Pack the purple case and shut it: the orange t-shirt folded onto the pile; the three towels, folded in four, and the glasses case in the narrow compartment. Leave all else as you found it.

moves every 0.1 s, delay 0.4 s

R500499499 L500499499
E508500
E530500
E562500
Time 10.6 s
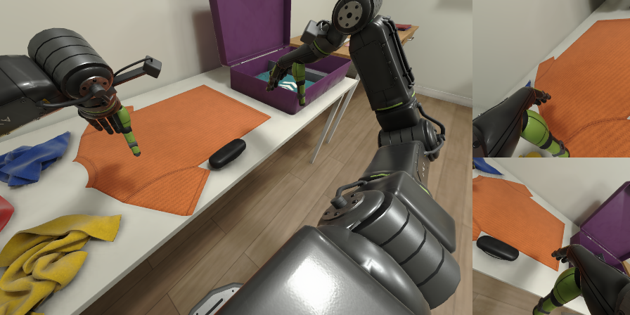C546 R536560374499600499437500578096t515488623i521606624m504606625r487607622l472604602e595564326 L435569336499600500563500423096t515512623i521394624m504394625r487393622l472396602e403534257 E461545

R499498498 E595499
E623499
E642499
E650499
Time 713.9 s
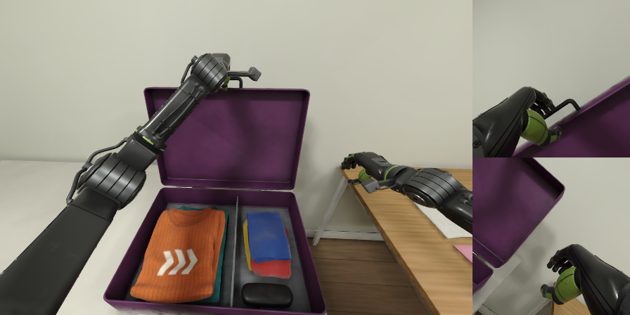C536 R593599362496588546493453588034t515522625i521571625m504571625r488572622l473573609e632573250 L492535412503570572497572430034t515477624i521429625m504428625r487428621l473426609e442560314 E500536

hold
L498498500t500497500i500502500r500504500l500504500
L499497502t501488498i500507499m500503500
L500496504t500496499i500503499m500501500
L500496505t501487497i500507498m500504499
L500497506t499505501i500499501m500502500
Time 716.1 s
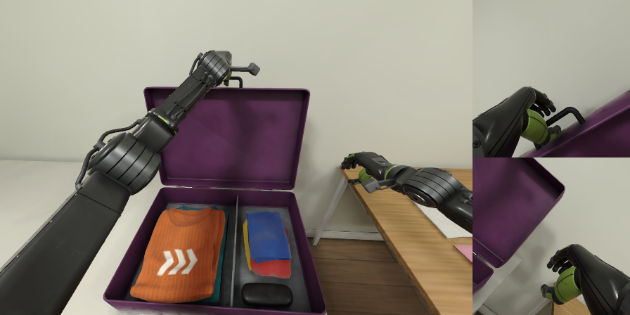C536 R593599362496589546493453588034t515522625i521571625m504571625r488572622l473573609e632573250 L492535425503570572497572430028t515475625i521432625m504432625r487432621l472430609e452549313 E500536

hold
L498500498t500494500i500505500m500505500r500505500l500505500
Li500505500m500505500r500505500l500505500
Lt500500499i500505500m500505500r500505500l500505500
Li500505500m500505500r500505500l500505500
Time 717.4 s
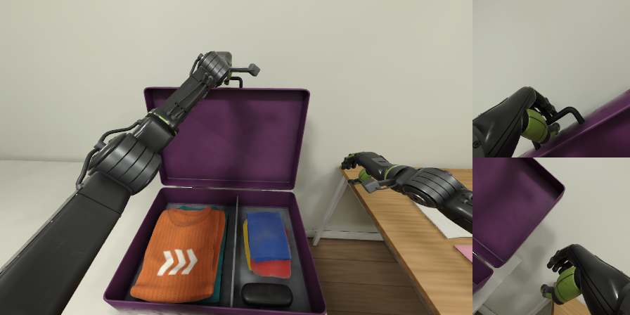C536 R593599362496588546493453588034t515522625i521571625m504571625r488572622l473573609e632573250 L493536426503569572497572431008t515469624i521446626m504446625r487446622l472444609e453549313 E500536

Li499511495m501505498l501502499
Ll502503499
Lm500503499
Ll501502499
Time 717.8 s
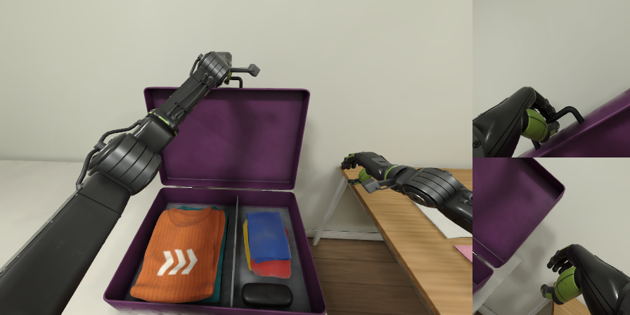C536 R593599362496588546493453588034t515522625i521571625m504571625r488572622l473573609e632573250 L493536426503570572497572430001t515466624i521450624m504449624r487448622l472447609e452549313 E500536

Ll501503499
hold
hold
hold
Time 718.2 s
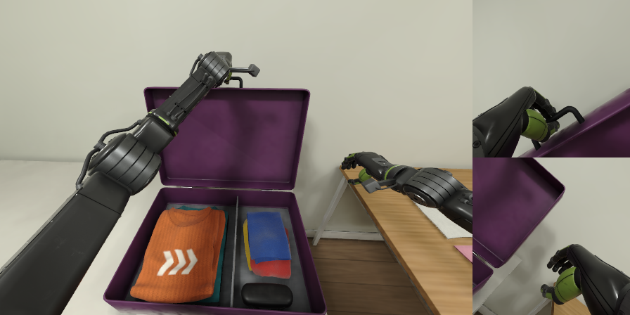C536 R593599362496588546493453588034t515522625i521571625m504571625r488572622l473573609e632573250 L493536426502570572497572431000t515465624i522452624m505451624r487449622l472448610e452549313 E500536

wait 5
L499497497
L499496496
L499496495
hold
hold
Lt502476490m501503498l502503499
hold
L499496494
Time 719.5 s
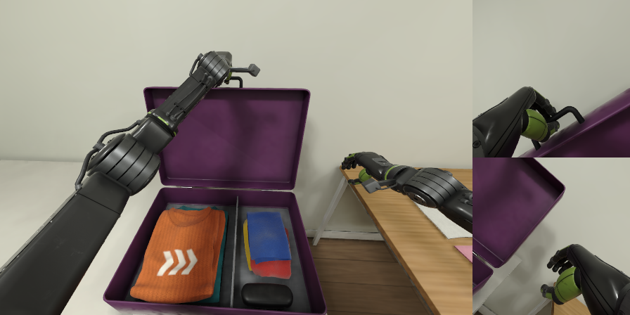C536 R593599362496589546493453588034t515522625i521571625m504571625r488572622l473573609e632573250 L493536425502570572497572431000t515466624i522452624m504451624r487449622l472448610e452549313 E500536

L499495491e495498500
L498494486
L498493482
L498493480
L498492478
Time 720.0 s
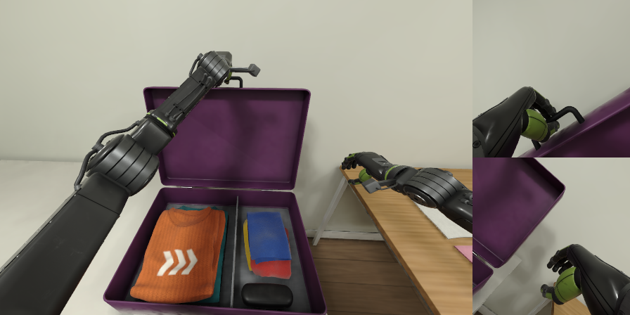C536 R593599362496589546493453588034t515522625i521571625m504571625r488572622l473573609e632573250 L493535424503569572497572431000t515466624i522452624m505451624r487449622l472448610e451550313 E500536

L498492478
L498492478
L499493479t502475490i498509496
L499493478
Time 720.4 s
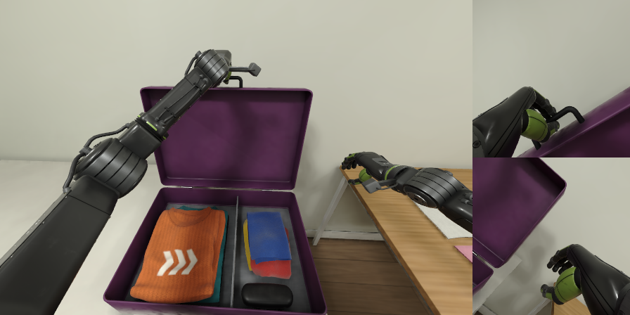C536 R593599362496589546493453588034t515522625i521571625m504571625r488572622l473573609e632573250 L492534418503569572497572431000t515466624i522452624m505451624r487449622l473448610e445551313 E500536

L499493478
L498493478
L498493478
L498494478i499508497
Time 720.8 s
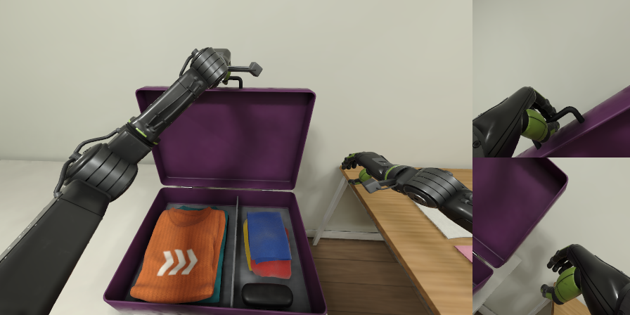C536 R594599362496589546493453588034t515522625i521571625m504571625r488572622l473573609e632573250 L492532409502569572497572431000t515466624i522452624m505451624r487449622l472449609e440554313 E500536

L499494478e493501499
L499494477e492500499
L499494477i498508496e492499499
L499495477
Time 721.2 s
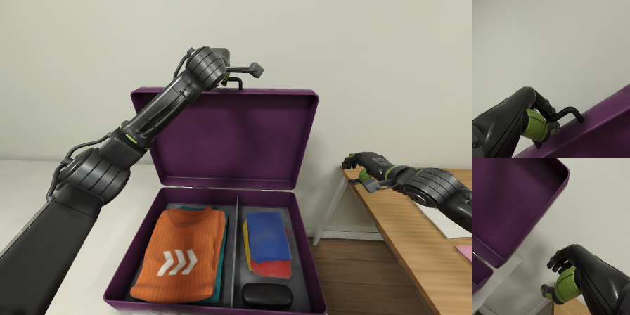C536 R594599362496589546493453588034t515522625i521571625m504571625r488572622l473573609e632573249 L492532401502569572497572431000t515467624i521452624m505451624r487449622l473449609e435556313 E500536

L499495478
L498495478m500502499
L498495477i500507497
L498495477
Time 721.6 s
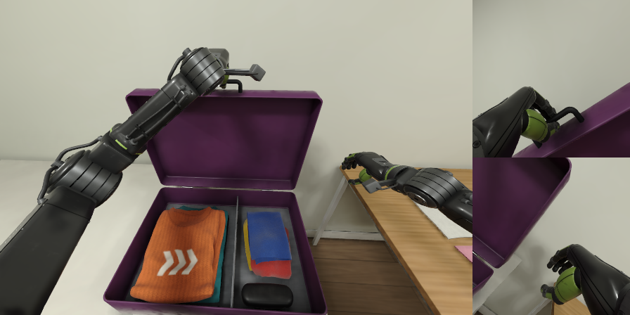C536 R594599362496589546493454588034t515522625i521571625m504571625r488572622l473573609e632573249 L492531393502569572497572431000t515467624i521452624m505451623r487450622l472450609e432557312 E500536

L499495479
L499495480
L499495483t503473489r500502499
L499495486
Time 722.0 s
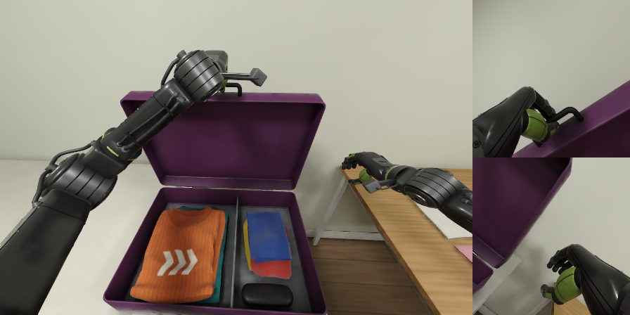C536 R594599362496589546493454588034t515522625i521571625m504571625r488572622l473573609e632573249 L491532384502569572497572431000t515467624i520452624m504451623r487450621l472450609e429559311 E500536

L499494491
hold
L499493496
hold
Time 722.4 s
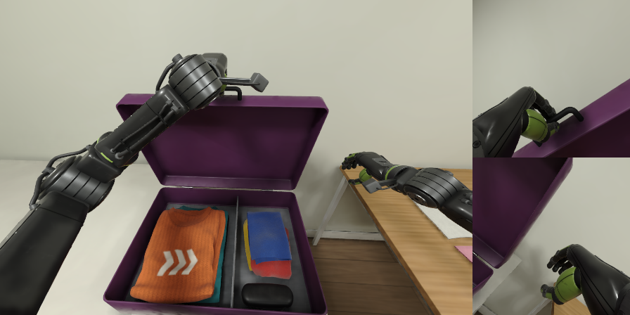C536 R594599362496589546493453588034t515522625i521571625m504571625r488572622l473573609e632573249 L491532379502569572497572431000t515467624i521452624m504451623r487450621l472450609e427560311 E500536

hold
L499494493
L499495490i499506497l501501500
L499496485
L499497482
L499499480e496500499
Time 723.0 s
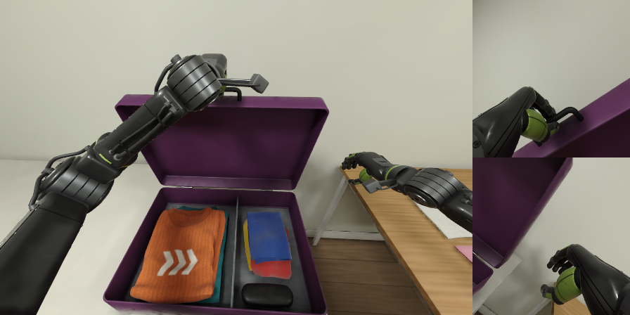C537 R594599362496589546493454588034t515522625i521571625m504571625r488572622l473573609e632573249 L491533377502569572497572431000t515467624i521452624m504451623r487450621l472450609e427560311 E500536

L499499478
L499500478
L499500478t504473489
L499500478
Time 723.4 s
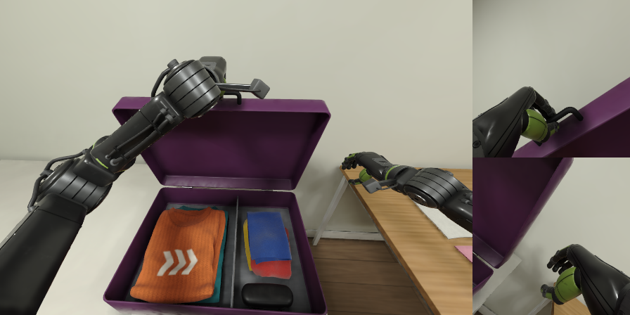C536 R594599362496589546493453588034t515522625i521571625m504571625r488572622l473573609e632573249 L491534372502569572497572431000t515467624i520452624m504451623r487450621l472450609e426561310 E500536

L499500477
L499501477
L499501477i501505498
L499501478
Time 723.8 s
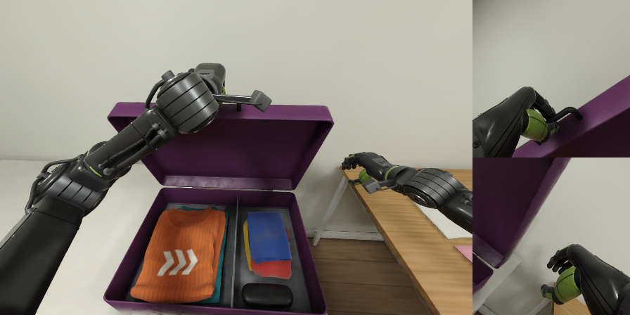C536 R594599362496589546493454588034t515522625i521571625m504571625r488572622l473573609e632573249 L490536364502569572497572431000t515467624i520452624m504451623r487450621l472450609e424562310 E500536

L499501478i500505498l501502499e499499500
L499501479
L499500481
L499499484m500501500l501501500
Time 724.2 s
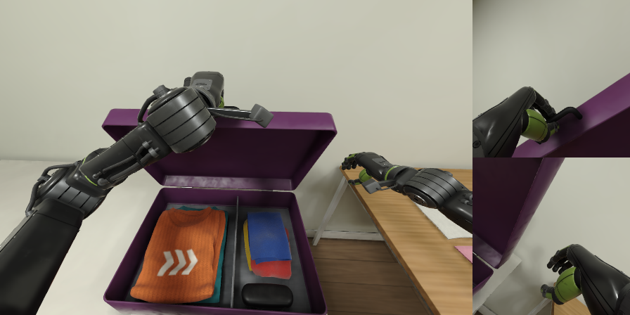C536 R594599362496589546493454588034t515522625i521571625m504571625r488572622l473573609e632573249 L490538357502569572497572431000t515467624i520452624m504451623r487450621l472450609e424564309 E500536

L500498486
L500496490
Lm500501499
hold
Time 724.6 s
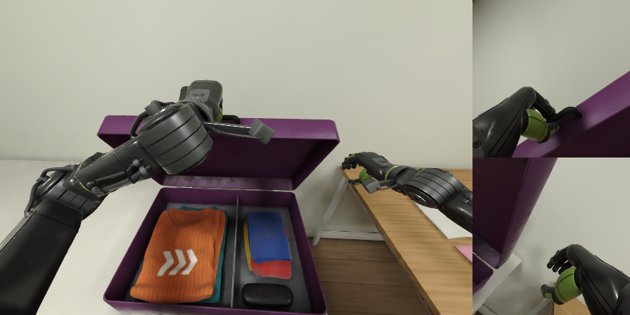C536 R594599362496589546493454588034t515522625i521571625m504571625r488572622l473573609e632573249 L490541349502569572496572431000t515467624i520452624m504452623r487450621l472451609e423564309 E500536

hold
L500494496i500504498
B499500500
L500494498 B498500500
L500494499 B497500500
L500494500i499504499 B495500500
L500494502 B494500500
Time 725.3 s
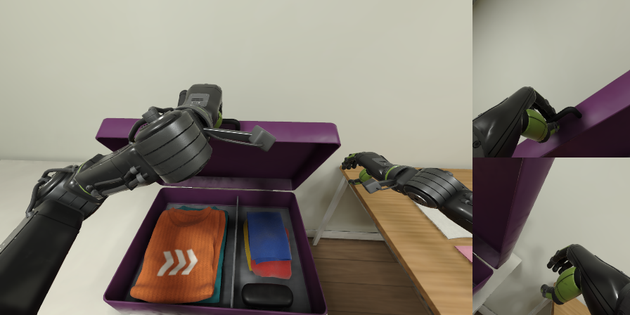C537 R594599362496589546493453588034t515522625i521571625m504571625r488572622l473573609e632573249 L490542347502569572496572431000t515467624i521452624m504451623r487450621l472451609e423564309 E500536

L500494503l501502499 B493500500
L500494504i500505498r501501500 B492500500
L500494505t504472489 B491500500
L500494506t504472488 B490500500
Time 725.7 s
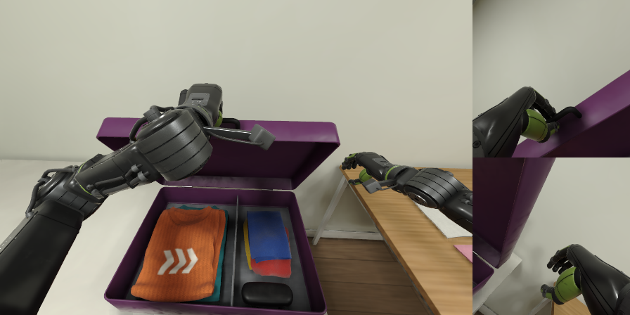C537 R594599362496589546493454588034t515522625i521571625m504571625r488572622l473573609e632573249 L490542348502569572496572431000t515467624i521452624m504451623r487450621l472451609e423564309 E500536

L500494507l501501500 B489500500
L500494508r500502499 B488500500
L500494508 B488500500
L500494509l501502499 B487500500
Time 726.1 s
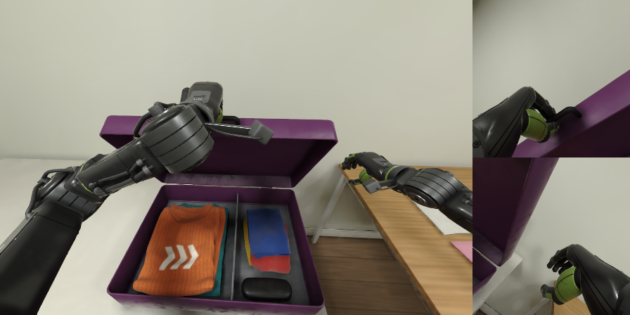C537 R594599362496589546493454588034t515522625i521571625m504571625r488572622l473573609e632573249 L490542351502569572496572431000t515467624i521452624m504451623r488450622l472451609e423565308 E500536

L500494511e498499500 B486500500
L500494511i500504498m500501500e498498500 B485500500
L500494511 B484500500
L500494512 B484500500
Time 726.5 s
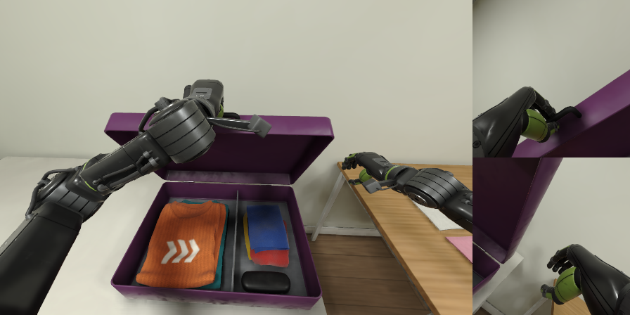C537 R594599362496589546493454588034t515522625i521571625m504571625r488572622l473573609e632573249 L490542357502569572496572431000t515467624i521452624m504451623r488450622l472450609e422566309 E500536

L500494512 B484500500
L500494513 B483500500
L500494513 B483500500
L500494513 B483500500
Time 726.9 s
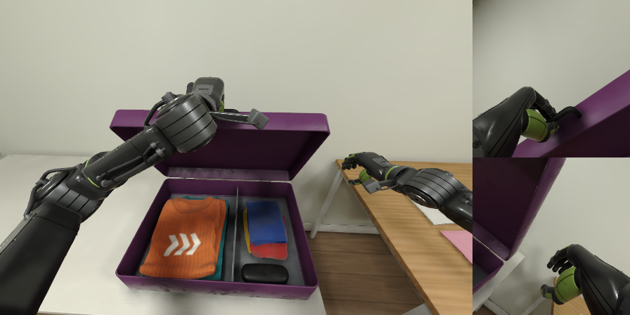C537 R594599362496589546493454588034t515522625i521571625m504571625r488572622l473573609e632573249 L490542363502569572496572431000t515467624i521452624m504451624r488450622l472451609e422566308 E500536

L500494514r500501500 B482500500
L500494513i499503499 B482500500
L500494513 B483500500
L500494513r500502499l502502499 B483500500
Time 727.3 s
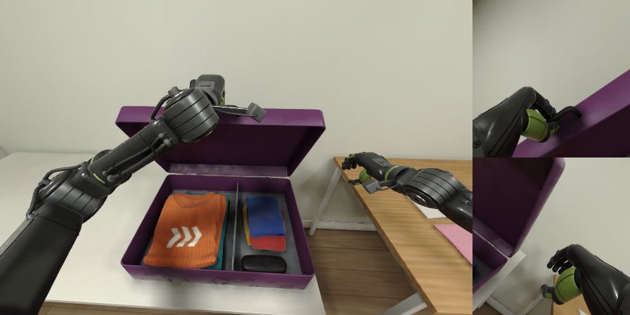C537 R594599362496589546493454588034t515522625i521571625m504571625r488572622l473573609e632573248 L490542369502570572496572431000t515466624i521452624m504451624r488450622l472451609e423566308 E500536

L500494514i499505498e502497501 B483500500
L500494512e505496502 B483500500
L500494511m500501499l501501500e506498502 B484500500
L501494512e506497502 B485500500
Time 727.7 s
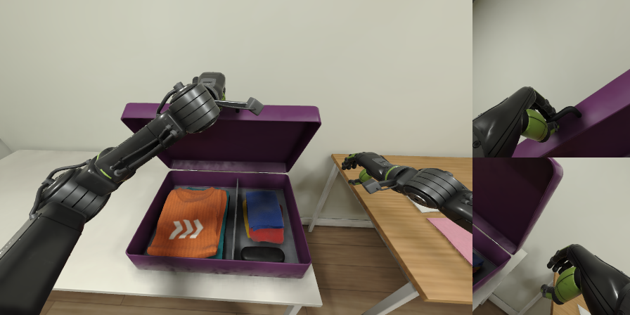C536 R594599362496589546493453588034t515522625i521571625m504571625r488572622l473573609e632573249 L489542378502570572496572431000t515466624i521452624m504451624r487450622l472450609e424566309 E500536

L500494511e506497502 B485500500
L500494511l501502499e506497502 B485500500
L500494509e506496502 B486500500
L500494508e504497501 B487500500
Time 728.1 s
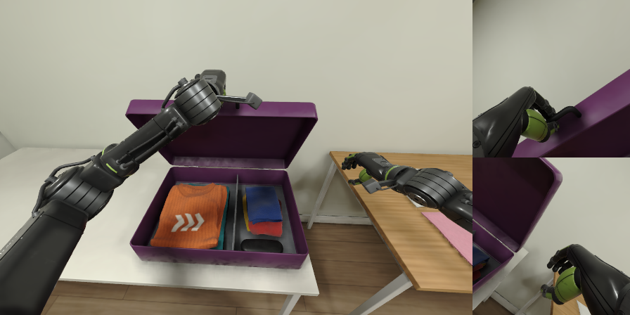C537 R594599362496589546493454588034t515522625i521571625m504571625r488572622l473573609e632573249 L489542384502570572496572431000t515466624i520452624m504451624r487450622l472450609e425565310 E500536

L500493508 B488500500
L500493507i500504498 B489500500
L500493506 B490500500
L500494505 B491500500
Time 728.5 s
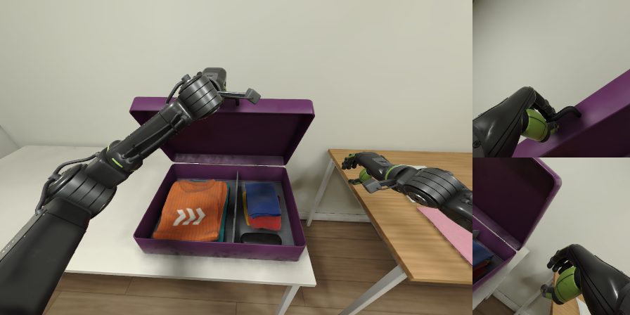C536 R594599362496589546493453588034t515522625i521571625m504571625r488572622l473573609e632573249 L489542391502570572496572431000t515466624i520452624m504451624r487450622l472450609e427564310 E500536

L501493504 B492500500
L500493503 B493500500
L500494502 B494500500
L500494500 B495500500
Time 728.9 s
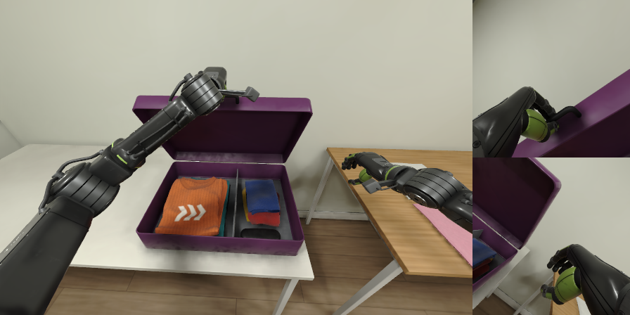C537 R594599362496589546493453588034t515522625i521571625m504571625r488572622l473573609e632573249 L489542395502570572496572431000t515466624i521452624m504451624r487450622l472450609e428564311 E500536

L500494499i500503499 B496500500
L500493498
Lt504472488
hold
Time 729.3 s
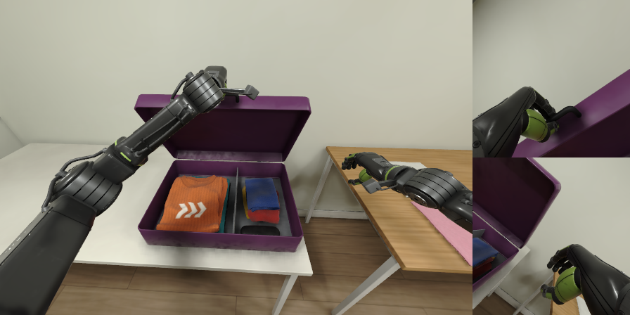C537 R594599362496589546493454588034t515522625i521571625m504571625r488572622l473573609e632573249 L489542399502569572496572431000t515466624i521452624m504451624r487450622l472450609e430563311 E500536

hold
hold
L499497492500500500500
L498499488
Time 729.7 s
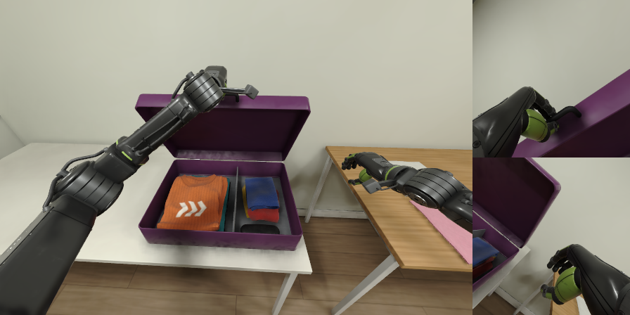C537 R594599362496589546493453588034t515522625i521571625m504571625r488572622l473573609e632573249 L489542400502569572496572431000t515466624i521451624m504451624r487450622l472450609e430563311 E500536

L498501483r501503499
L498502481i499505498
L498503479
L498505477
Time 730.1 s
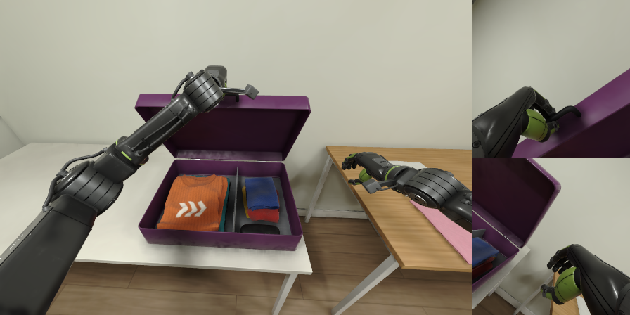C537 R594599362496589546493454588034t515522625i521571625m504571625r488572622l473573609e632573249 L489542399502569572496572431000t515465624i521451624m504451624r487450622l472450609e430563311 E500536

L498505476
L498506476l501501500
L498506476t503473488
L499506477l500501500e492509496
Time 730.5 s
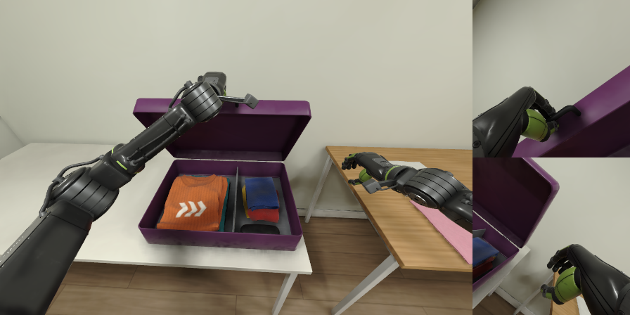C537 R593599362496589546493454588034t515522625i521571625m504571625r488572622l473573609e632573249 L489546393501569572495572431000t515465624i521451624m504451624r488450622l472450609e426567310 E500536

L499506477e492508496
L499507477e493509496
L499508477e494509496
L499508477e495509496
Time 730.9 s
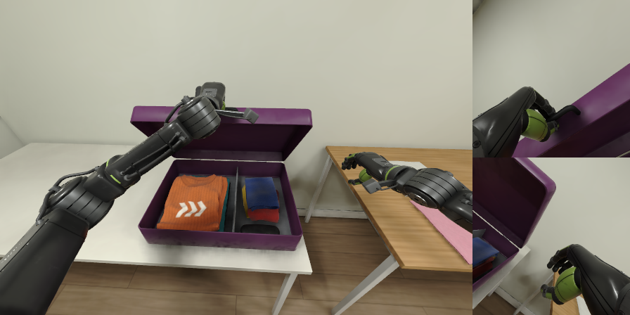C537 R593599362496589546493454588034t515522625i521571625m504571625r488572622l473573609e632573249 L488551384501569572495572431000t516465624i521451624m504451624r488450622l473450609e423571308 E500536

L499508478e495509496
L499508478e495509496
L499509478e496509496
L499510478e495511495
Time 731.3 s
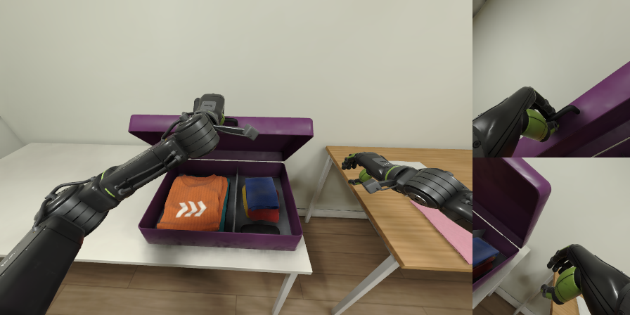C537 R594599362496589546493454588034t515522625i521571625m504571625r488572622l473573609e632573249 L488555378501569572495572431000t515465624i521451624m504451624r488450622l472450609e420575306 E500536

L499510478e496511495
L499510479e496510495
L499510479t502473488i500506497r500504498e496510495
L499511479e497510495
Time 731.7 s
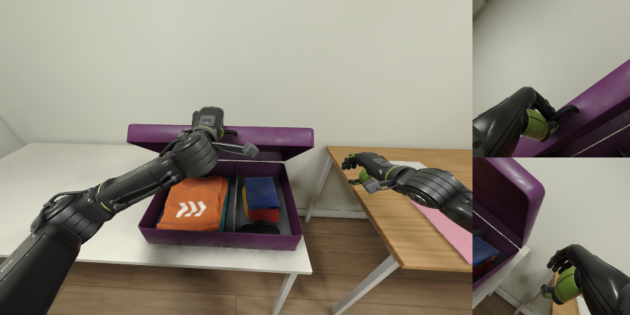C537 R594599362496589546493454588034t515522625i521571625m504571625r488572622l473573609e632573249 L488562369501569572495572431000t515465624i521451625m504451624r487449622l472450609e418579304 E500536

L499510481e497510495
L499509482i499506498r501505498e498509495
L499506485e498507496
L500503488m500503499e499505498
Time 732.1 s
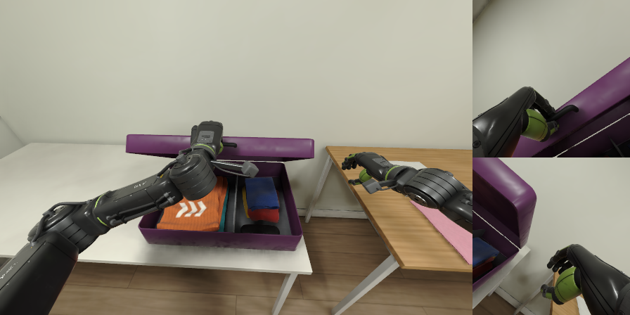C537 R594599362496589546493454588034t515522625i521571625m504571625r488572622l473573609e632573249 L488569363501569572495572431000t515465624i521450625m504450624r487449622l472450609e416584301 E500536

L500499491e500502500
Li500507497e500501500
hold
hold
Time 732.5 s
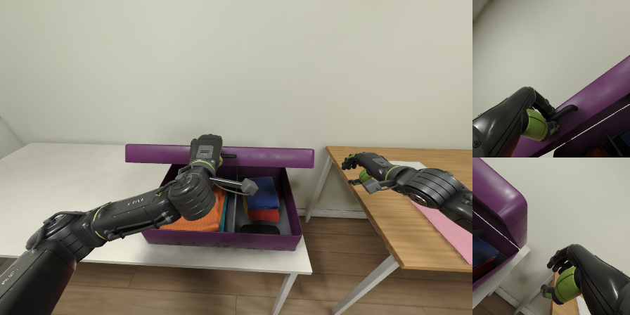C537 R594599362496589546493454588034t515522625i521571625m504571625r488572622l473573609e632573249 L487574358501569572495572431000t515465624i521450625m504450624r486449622l472450609e414588299 E500536

L500498492i499506498
L500502489r502506498
L499506487
L499509485i499507497
L499512484r501506497
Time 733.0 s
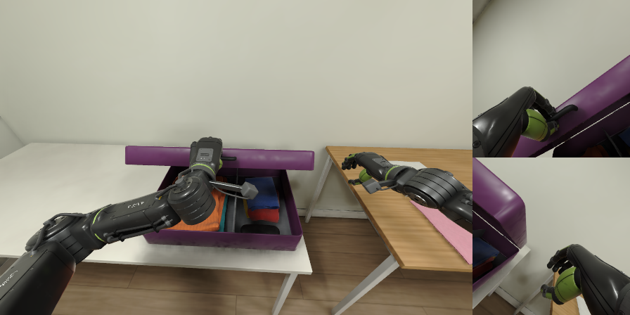C537 R594599362496589546493454588034t515522625i521571625m504571625r488572622l473573609e632573249 L487576357501569572495572431000t515465624i522450625m504450624r486449623l472450609e414588299 E500536

L499514484
L499515484e497510493
L499515484e497509493
L500515485e497510493
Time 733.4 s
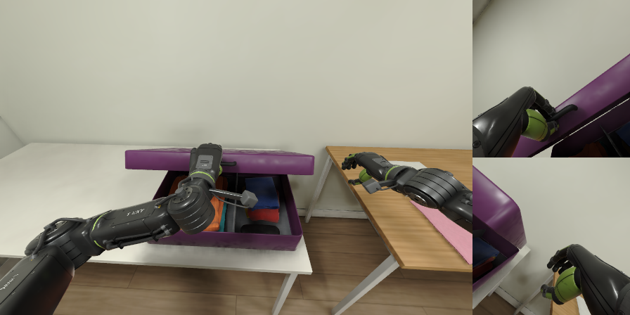C537 R594599362496589546493454588034t515522625i521571625m504571625r488572622l473573609e632573249 L487579355501569572495572431000t515465624i521450625m504450625r487449623l472450609e413591297 E500536

L500516485e498510492
L500516486t502474488e497510492
L500517486e497510491
L500517486e497511491
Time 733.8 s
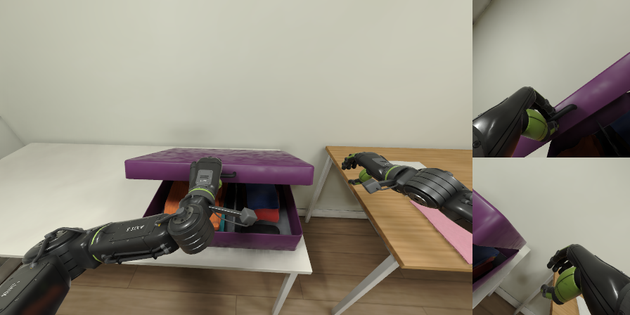C536 R594599362496589546493454588034t515522625i521571625m504571625r488572622l473573609e632573249 L487587350501569572495572431000t515465624i521450625m504450624r487450623l472450609e412595294 E500536

L500518486e497510491
L500518487e497510491
L500518488e497509491
L500519487e497510490
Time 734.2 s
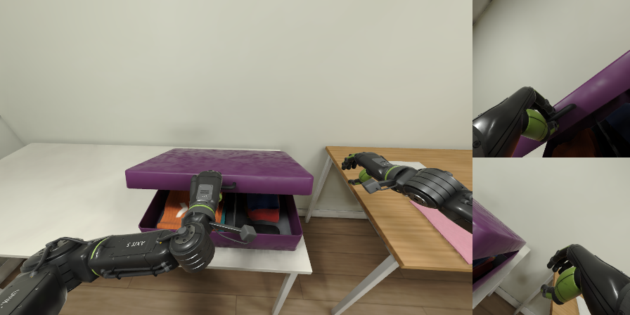C536 R594599362496589546493453588034t515522625i521571625m504571625r488572622l473573609e632573250 L487595346501569572495572431000t515465624i521451625m504451624r487450622l472450609e411599291 E500536

L500518488e497509490
L500519488e497509490
L500519489500500498500e498508491
L500520489e498508490
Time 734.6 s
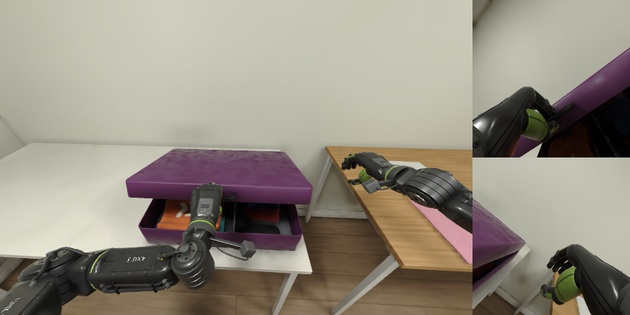C536 R594599362496589546493453588034t515522625i521571625m504571625r488572622l473573609e632573250 L487603342500569572495572431000t515465624i521451625m504451624r487450622l472450609e410603287 E500536

L500519489e498508490
L500520490r501506497e498507491
L500520490e498507491
L500521491l501501500e498507491
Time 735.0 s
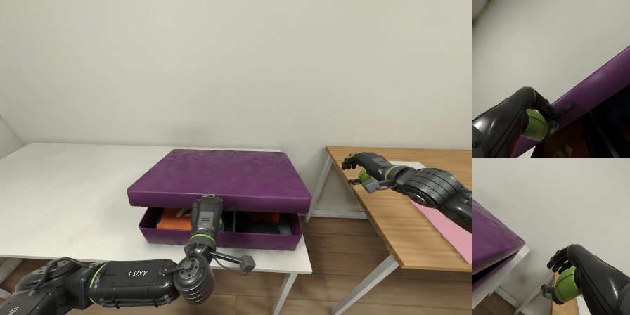C536 R594599362496589546493453588034t515522625i521571625m504571625r488572622l473573609e632573250 L487610340500569573495572431000t515464624i521451625m504451624r487450622l472450609e409606283 E500536

L500521491e499507492
L500519492i499505498e499506493
L500517492e499505493
L500513493e500504494
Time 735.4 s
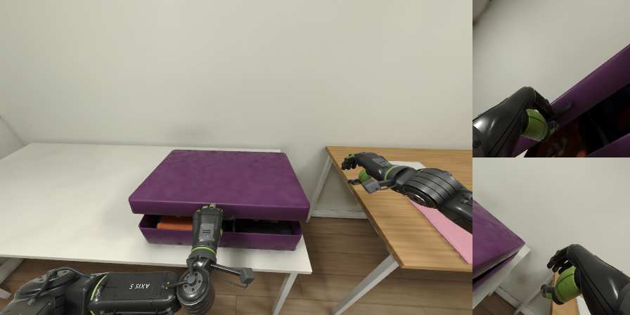C536 R594599362496589546493453588034t515522625i521571625m504571625r488572622l473573609e632573250 L486619337500568573496573432000t515464624i521451625m504451624r487450622l472450609e408609280 E500536

L500510494t501474489i499506498e500503496
L500505495e499501498
Li500506497
Li500507497
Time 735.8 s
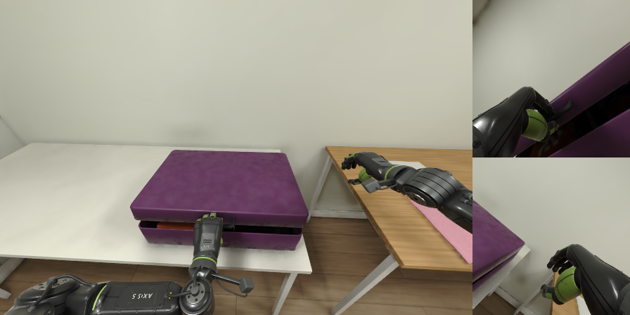C536 R594599362496589546493453588034t515522625i521571625m504571625r488572622l473573609e632573250 L486627336500568573496573432000t515464624i521451625m504451624r487450622l472450609e408612277 E500536

Lt502474488i500506497
Li499505498
L500501495
L500503495
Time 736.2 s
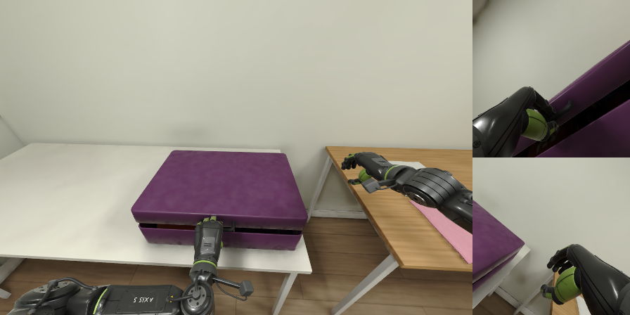C536 R594599362496588546493453588034t515522625i521571625m504571625r488572622l473573609e632573250 L486630335500568573496573432000t515464624i521451625m504451624r487450622l472450609e408612276 E500536

L500505496i500506497m500502498
L500506496
L500507495i500506498
L500507496i499505498m501502499
L500507496i499505498
L500507496
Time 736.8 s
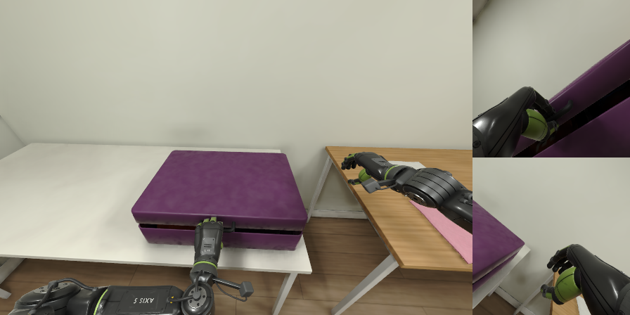C536 R594599362496589546493453588034t515522625i521571625m504571625r488572622l473573609e632573250 L486631335500568573496573432000t515464624i521451625m504451624r487450622l472450609e408613276 E500536

L500507496
L500506496
L500505496
L500504496
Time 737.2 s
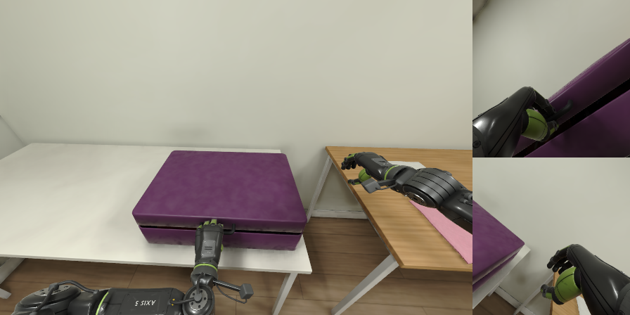C536 R594599362496589546493453588034t515522625i521571625m504571625r488572622l473573609e632573250 L486634335500568573496573432000t515464624i521451624m504451623r487450622l472450609e409614275 E500536

Lr502506497
hold
hold
L500501496l502501500
